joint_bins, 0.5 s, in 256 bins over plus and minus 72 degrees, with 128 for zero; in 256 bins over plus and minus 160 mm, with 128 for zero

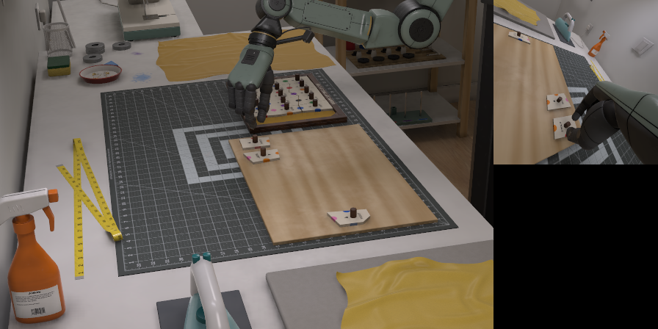R joints 37 22 86 28 -84 -48, 611 -266 70, -1 0 -100, 97 24 -1, 7, tips 20 38 148, 21 74 149, 8 52 88, -13 48 79. Torso joints 779. Base. Camera 1790 1010 795, -60 -67 -44, -73 68 -5

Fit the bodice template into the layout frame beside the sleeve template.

127 129 123 128 132 128 25 128 128 128 128 128 128 128 128 128 128 128 128 128 128 128 128
